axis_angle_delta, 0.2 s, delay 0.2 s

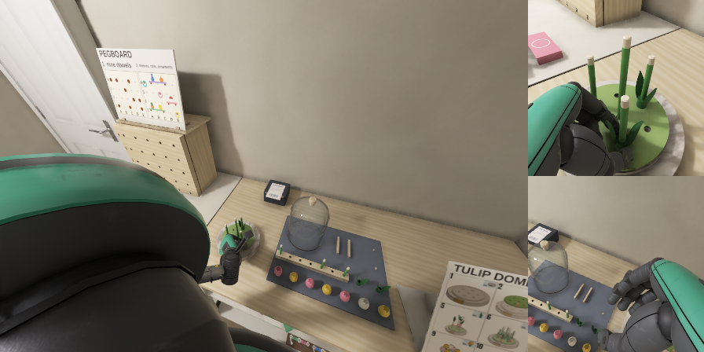R 420 -161 480, -18 38 -91, 91 42 -1, 30, tips 15 24 125, 21 69 126, 4 70 125, -12 70 122, -28 72 109. L 301 396 49, 61 3 -79, 4 -100 -1, 8, tips 16 -30 124, 16 -62 126, 7 -44 67, -10 -41 59, -21 -40 54. Base. Head 42 38. Camera 66 58 714, 58 53 -62, 67 -74 0

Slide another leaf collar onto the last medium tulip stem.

right position: 0.0 0.0 0.0; gripper: 3.0; thumb: 0.0 0.0 0.0; index: 0.0 0.0 0.0; middle: 0.0 -0.1 0.0; little: 0.0 0.0 0.0
left position: -2.0 -0.1 0.9; rotation: -0.59 0.74 -0.32 0.8; gripper: 1.9; thumb: -0.1 0.9 0.0; index: -0.1 -0.8 0.0; middle: 0.0 0.0 0.2; ring: 0.0 0.0 0.2; little: 0.1 0.2 0.3
base: 0.0 0.0 0.0
